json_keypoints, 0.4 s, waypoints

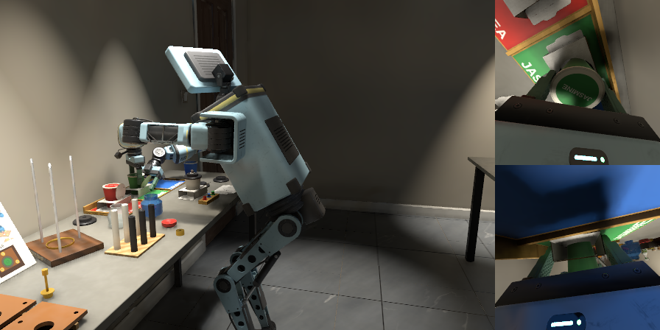R 579 -43 25, 1 79 -61, -100 1 -1, 84. L 582 9 77, 1 0 -100, 80 -60 1, 79. Base. Camera -432 1569 533, 28 -94 -21, -96 -28 -1
{"right": {"points": [577.7, -138.1, 98.6, 631.4, -43.4, 26.1, 527.2, -42.6, 24.8]}, "left": {"points": [580.7, 9.8, 196.7, 621.3, -20.4, 77.1, 542.0, 39.2, 76.3]}, "base": [0.0, 0.0, 0.000]}

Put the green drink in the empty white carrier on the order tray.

{"right": {"points": [577.4, -137.5, 96.8, 628.3, -43.3, 22.9, 527.8, -43.3, 22.1]}, "left": {"points": [582.5, 8.7, 196.8, 621.3, -20.6, 77.2, 545.4, 37.0, 76.5]}, "base": [0.1, -0.3, 0.000]}
